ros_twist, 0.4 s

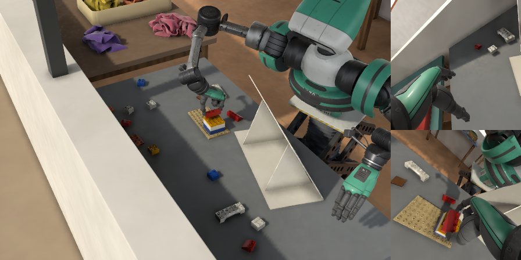R 369 -287 90, 0 2 -100, -95 32 1, 38, tips 16 10 124, 17 82 126, 6 45 63, -10 43 56, -22 41 51. L 473 364 148, 0 1 -100, -100 0 0, 96, tips 15 12 123, 21 -106 124, 4 -106 125, -13 -107 122, -28 -104 102. Base. Camera 1455 725 1189, -54 -56 -63, -72 70 0

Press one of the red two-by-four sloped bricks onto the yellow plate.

right_twist: {linear: {x: 0.000, y: 0.003, z: -0.026}, angular: {x: 0.00, y: -0.03, z: 0.00}}
right_gripper: {position: 0.023}
right_thumb: {thumb_x: 0.000, thumb_y: 0.000, thumb_z: 0.000}
right_index: {index_x: 0.000, index_y: 0.000, index_z: 0.000}
right_middle: {middle_x: 0.000, middle_y: 0.000, middle_z: 0.000}
right_ring: {ring_x: 0.000, ring_y: 0.000, ring_z: 0.000}
right_little: {little_x: 0.000, little_y: 0.000, little_z: 0.000}
left_twist: {linear: {x: 0.000, y: 0.000, z: 0.000}, angular: {x: 0.00, y: 0.00, z: 0.00}}
left_gripper: {position: 0.096}
left_thumb: {thumb_x: 0.000, thumb_y: 0.000, thumb_z: 0.000}
left_index: {index_x: 0.000, index_y: 0.000, index_z: 0.000}
left_middle: {middle_x: 0.000, middle_y: 0.000, middle_z: 0.000}
left_ring: {ring_x: 0.000, ring_y: 0.000, ring_z: 0.000}
left_little: {little_x: 0.000, little_y: 0.000, little_z: 0.000}
cmd_vel: {linear: {x: 0.000, y: 0.000}, angular: {z: 0.000}}
